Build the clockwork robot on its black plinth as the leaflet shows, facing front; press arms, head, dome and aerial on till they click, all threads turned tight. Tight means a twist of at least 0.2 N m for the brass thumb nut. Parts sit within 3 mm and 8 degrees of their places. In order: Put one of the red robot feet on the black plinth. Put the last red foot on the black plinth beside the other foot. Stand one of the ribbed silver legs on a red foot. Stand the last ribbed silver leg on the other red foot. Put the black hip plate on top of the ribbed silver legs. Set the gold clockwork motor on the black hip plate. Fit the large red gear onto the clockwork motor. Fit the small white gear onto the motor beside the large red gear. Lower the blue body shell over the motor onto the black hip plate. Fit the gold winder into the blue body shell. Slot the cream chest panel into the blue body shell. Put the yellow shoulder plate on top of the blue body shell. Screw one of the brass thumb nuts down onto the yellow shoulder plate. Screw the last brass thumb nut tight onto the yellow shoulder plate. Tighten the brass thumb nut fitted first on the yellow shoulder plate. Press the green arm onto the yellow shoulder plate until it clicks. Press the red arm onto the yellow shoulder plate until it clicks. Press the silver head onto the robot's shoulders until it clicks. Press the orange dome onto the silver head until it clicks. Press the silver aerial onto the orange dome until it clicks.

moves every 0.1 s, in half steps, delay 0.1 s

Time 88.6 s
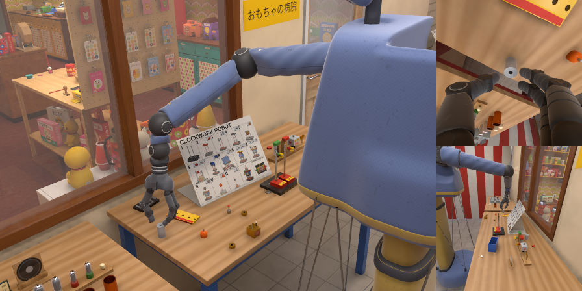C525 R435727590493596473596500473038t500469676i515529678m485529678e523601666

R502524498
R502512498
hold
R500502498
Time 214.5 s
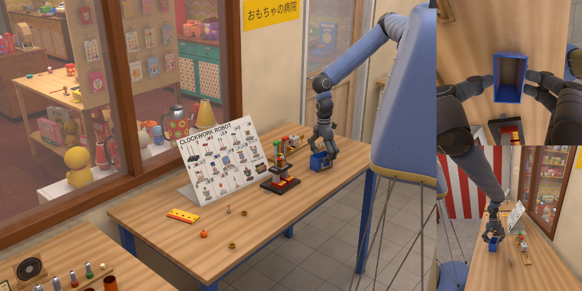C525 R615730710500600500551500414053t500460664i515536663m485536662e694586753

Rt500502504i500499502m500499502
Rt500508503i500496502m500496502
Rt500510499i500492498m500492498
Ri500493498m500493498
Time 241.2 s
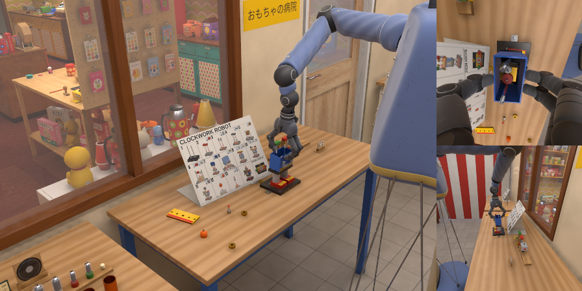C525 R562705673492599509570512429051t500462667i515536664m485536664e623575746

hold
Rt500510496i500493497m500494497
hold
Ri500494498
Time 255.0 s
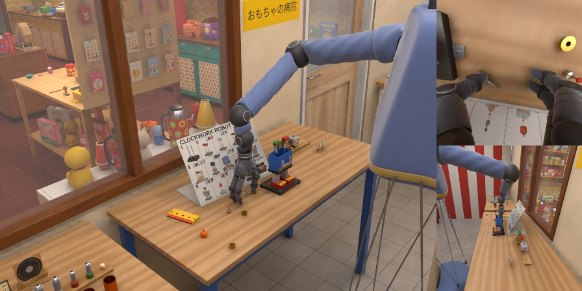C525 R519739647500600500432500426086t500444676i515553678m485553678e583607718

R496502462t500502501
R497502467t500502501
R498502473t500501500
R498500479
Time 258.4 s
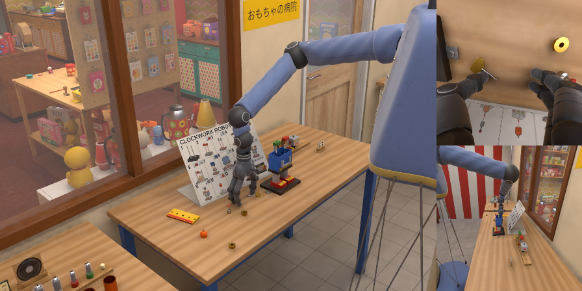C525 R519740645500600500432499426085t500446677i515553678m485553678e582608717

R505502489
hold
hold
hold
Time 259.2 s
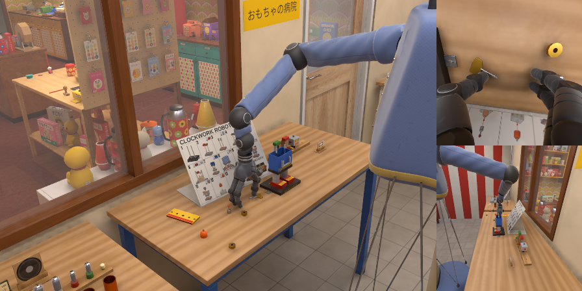C525 R520739642500600500428500431085t500445677i515553678m485553678e582609717

R505500489500520500500
R505500489500522500500
R505500489500524500500
R505502487500522500500
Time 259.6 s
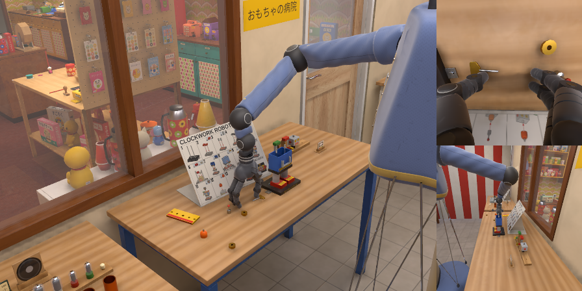C525 R520739640500600500418500442085t500445677i515553678m485553678e582610716

R507502485500520500500
R509500486500514500500e497504495
R507500487500508500500e495500495
R507500487e495500495
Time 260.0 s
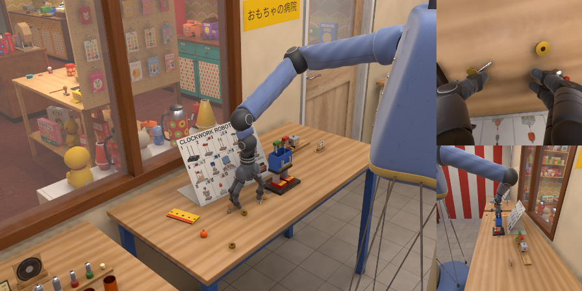C525 R522739637500600500411500454085t500445677i515553678m485553678e582612715

R506502489
R504500493
hold
hold
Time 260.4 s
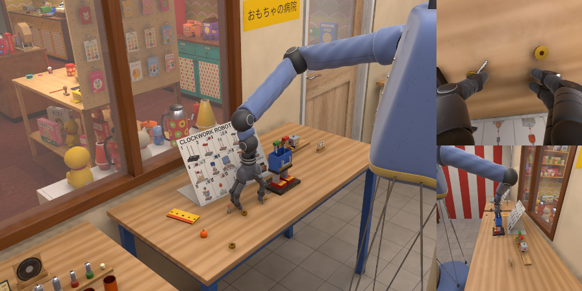C525 R523739636500600500411500454085t500445677i515553678m485553678e581612715

hold
R498494498
R498486502
R502484509
R511486517
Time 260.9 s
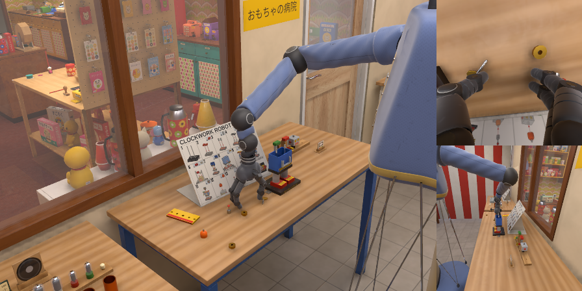C525 R522738637500600500411500454085t500445677i515553678m485553678e581611716

R516492528
R519496533
R518502531
R515504524
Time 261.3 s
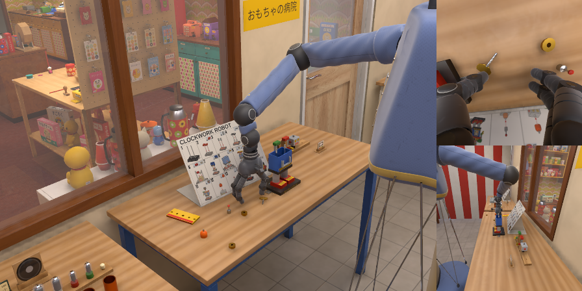C525 R525736642500600500411499454085t500445677i515553678m485553678e586610720

R510510512
R503514503
R500516498e495502495
R501514496
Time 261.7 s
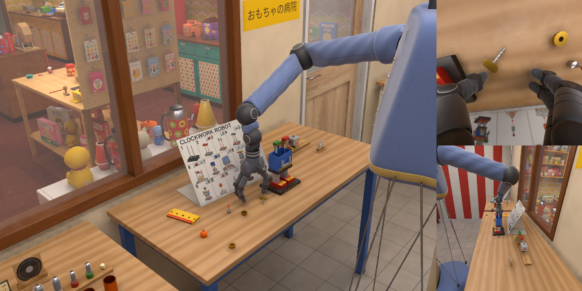C525 R527738646500600499411500454085t500445677i515553678m485553678e589610722

R500508498
R500504498
R500502492
R499502485
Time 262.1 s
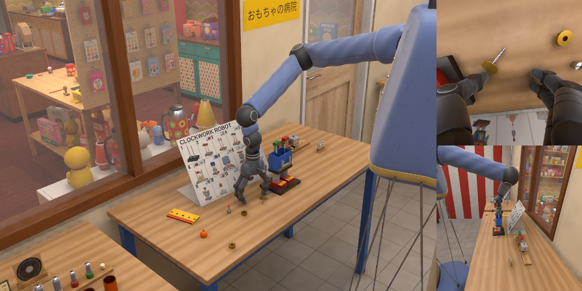C525 R527739646500600500411500454085t500445677i515553678m485553678e589611722

R498500483
R496500481
R496500479
R497500477
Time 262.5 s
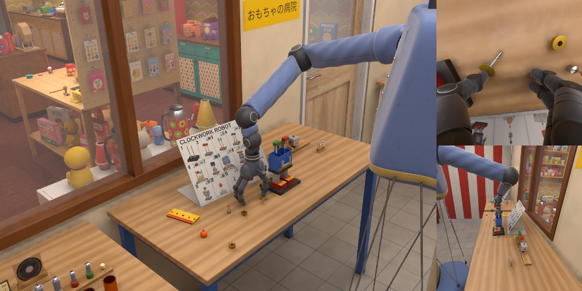C525 R526739642500600500411500454085t500445677i515553678m485553678e586612720

R496500479
R498502483
R500502490
R500500492
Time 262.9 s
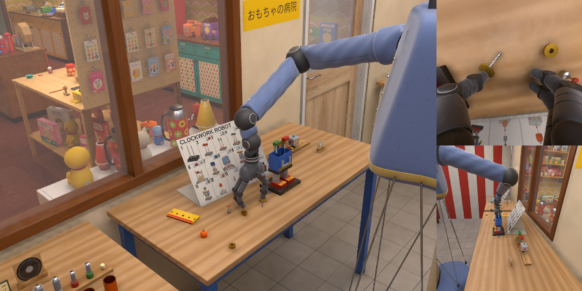C525 R526739639500600500411500454085t500445677i515553678m485553678e585612718

hold
hold
hold
R502478500t500508498i500492497m500492498
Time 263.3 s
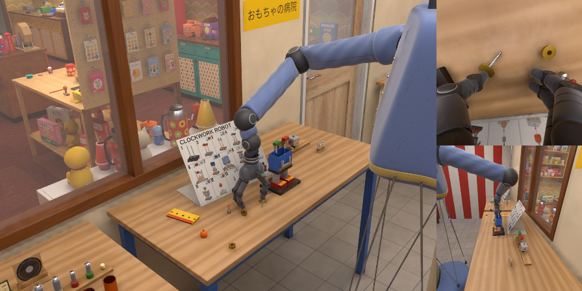C525 R525739638500600500411500454085t500445677i515553678m485553678e584613717

R502456502500496500500t500512492i500488491m500488492
R502456502500472500500t500512490i500488489m500488489e496460509
R505470503502446500500t500511487i500489486m500488485
R507480504502430500500t500504493i500496493m500496493
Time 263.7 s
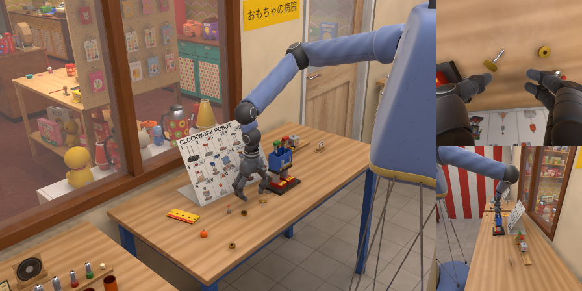C525 R526731639499600500419499441058t500458668i515539668m485539669e584605720

R512488503500420498500i500496494m500496494
R512494503500416498500t500499499e493468503
R514498503502416500500t500501498e495470503
R512498503502416500500t500502497e497474503
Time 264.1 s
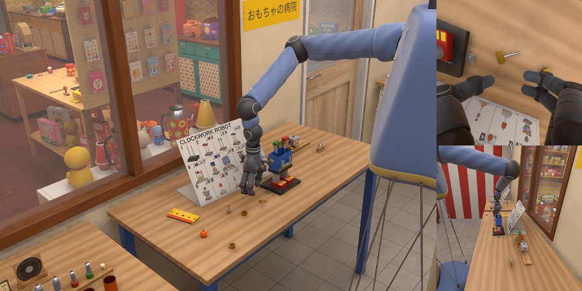C525 R528729640500600500468500405049t500462662i515533660m485534661e583599720

R514502503500416500500t500503498e496472501
R514502503500416498500t500501502i500498499m500498499
R512502503500416500500t500500501i500501500m500500499
R510504502500416500500t500501499
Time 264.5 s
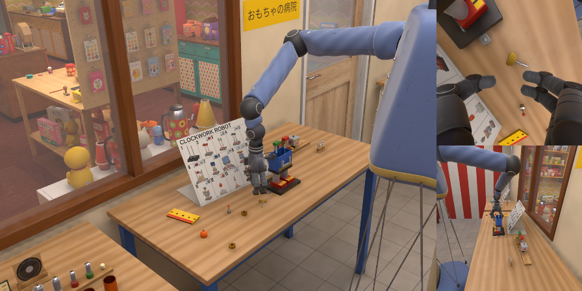C525 R531729641500600500525500403046t500464660i515533660m485533660e582594721

R512504503502416500500m500501500e494476499
R514504503502416500500t500501498e493474496
R514506503500416500500e493472496
R514506503500418500500
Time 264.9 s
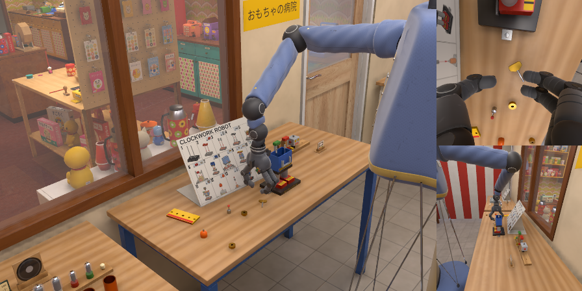C525 R533730642500600500584500445046t500465659i515534660m485533660e581588720

R514506501500424500500
R512504501500436500500
R512506501500448500500
R508506500500462500500
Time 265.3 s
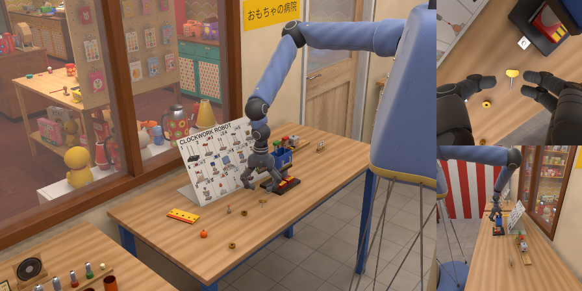C525 R536731643500600500600500496046t500465659i515534660m485533660e580585720

R506504499500476500500e497490497
R504502499500488500500
hold
hold
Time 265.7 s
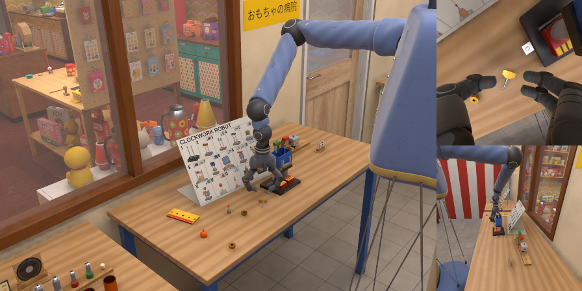C525 R537732644500600500599500513046t500465659i515534660m485533660e580583720

hold
R500500498
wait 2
R500520500502502500500
R498540500502504500500
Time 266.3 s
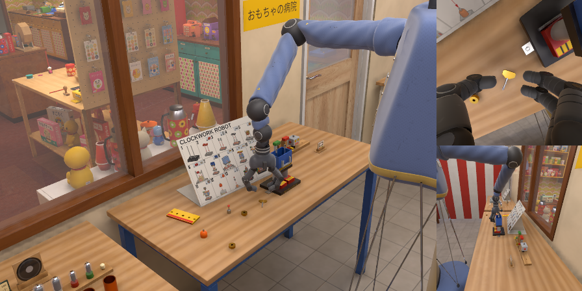C525 R537733644500600500599500512046t500465659i515534660m485533660e580584720

R498550500500506500500
R500548498
R500536498
R502524498502500500500
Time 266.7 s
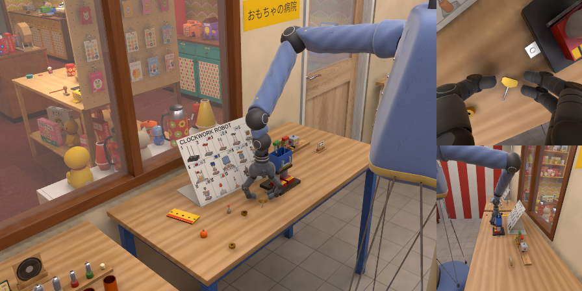C525 R537743644500600500600500509046t500465659i515534660m485533660e579592718

R500512498
hold
hold
hold
R500502498
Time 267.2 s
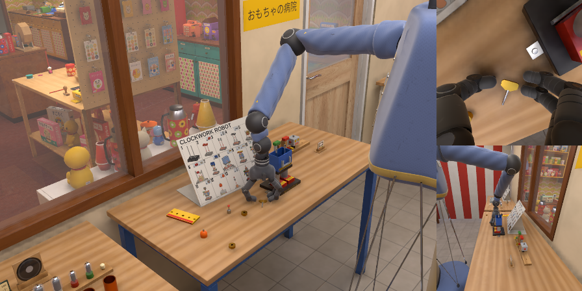C525 R537745644500600501600500509046t500465659i515534660m485533659e579593718

R500506498
R500508498
R500500498t500499501
Rt500501500i500498500m500499500
Rt500503499i500497499m500497499
Rt500504499i500496499m500496499
Rt500504499
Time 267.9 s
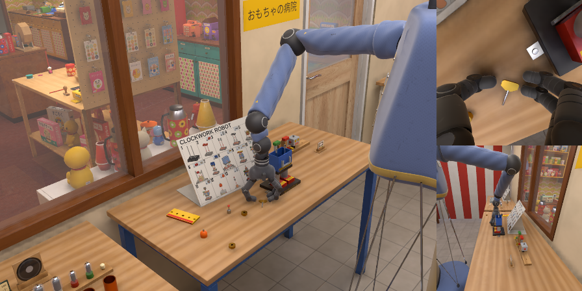C525 R537745644500600501600500509043t500467658i515532659m485532659e579593718

Rt500503499i500498500
Rt500504500i500496501m500497501
Rt500503501m500497501
Rt500503501i500496501m500496501
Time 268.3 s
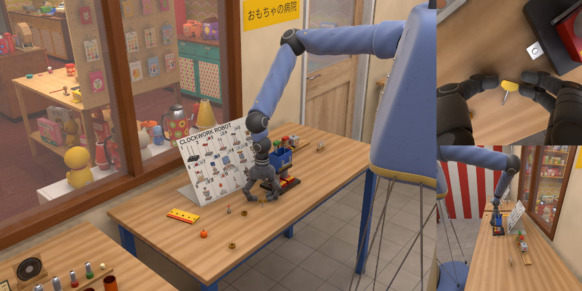C525 R537745644500600501600500509034t500472658i515528660m485528659e579593718

Rt500503501i500496501m500496501
Ri500495500m500496500
Rt500503500i500495500m500495500
Rt500498500i500495500m500501500
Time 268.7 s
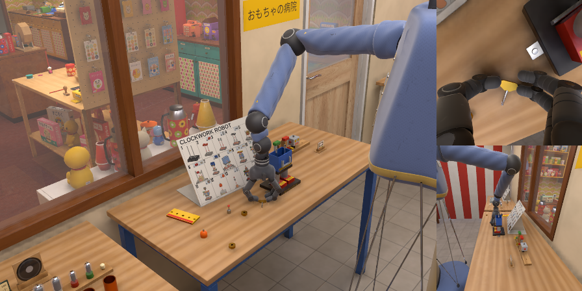C525 R537745644500600501600500509027t500474659i515523660m485525660e579593718

Ri500495500m500501500
Ri500495500
R503502497i500495500
R503504497i500495500
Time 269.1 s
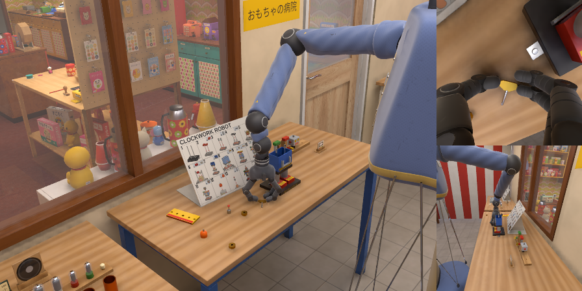C525 R537745644500600501600500509026t500472659i515517660m485525660e579593718

R500504498i500495500
Ri500495500
Ri500495500
Ri500495500
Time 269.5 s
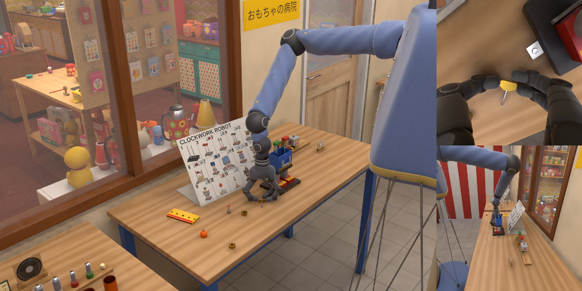C525 R537745644500600501600500509023t500472659i515511660m485525660e579593718

R500502498t500503500i500500499m500499500
Rt500505499i500500499m500497500
Rt500507498i500498499m500496499
Rt500506498i500497499m500495499
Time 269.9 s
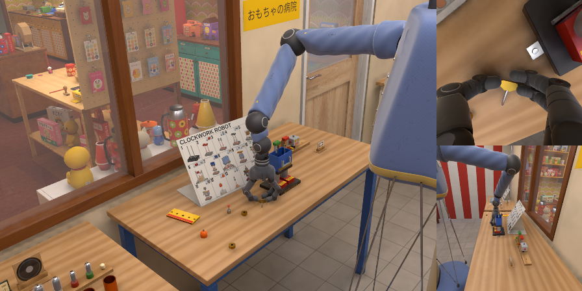C525 R537745644500600501600500509019t500475658i515509659m485525660e579593718

Rt500503499i500499500m500497499
hold
hold
R502498498
R502490498
